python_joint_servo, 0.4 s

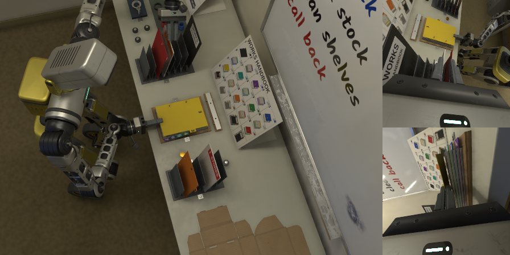R joints 22 20 -91 96 -72 -61 13, 371 60 51, 91 42 -5, -4 -2 -100, 0. L joints 63 93 -62 99 136 -79 -60, 371 358 281, 12 -71 -69, -90 -37 22, 15. Torso joints 398. Base. Camera 501 -643 1916, 1 35 -94, 99 15 6
right.servo_j([0.379, 0.340, -1.592, 1.671, -1.264, -1.068, 0.235])
right.gripper.move(0.000)
left.servo_j([1.103, 1.618, -1.075, 1.733, 2.375, -1.382, -1.041])
left.gripper.move(0.015)
torso.move(0.398)
base.move(0.000, 0.000, 0.000)

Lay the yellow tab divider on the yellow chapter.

right.servo_j([0.379, 0.341, -1.591, 1.673, -1.264, -1.069, 0.233])
left.servo_j([1.152, 1.740, -1.227, 1.600, 2.467, -1.448, -1.273])
